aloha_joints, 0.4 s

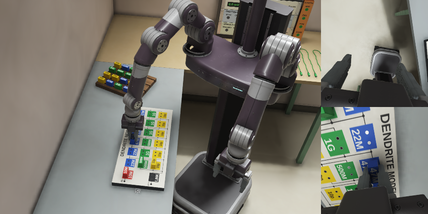R joints 13 44 64 55 0 17 -44, 410 -270 49, 0 0 -100, 51 -86 0, 18. L joints 7 43 10 91 0 36 -7, 501 243 253, 0 0 -100, 0 -100 0, 94. Torso joints 829. Base. Camera 1270 464 1270, -61 -42 -67, -60 80 4
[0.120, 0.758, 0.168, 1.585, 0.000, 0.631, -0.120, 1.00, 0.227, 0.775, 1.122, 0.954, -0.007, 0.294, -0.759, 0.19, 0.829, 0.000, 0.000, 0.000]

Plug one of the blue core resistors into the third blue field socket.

[0.119, 0.761, 0.166, 1.580, 0.000, 0.636, -0.119, 1.00, 0.229, 0.792, 1.115, 0.945, 0.000, 0.296, -0.768, 0.00, 0.828, 0.000, 0.000, 0.000]
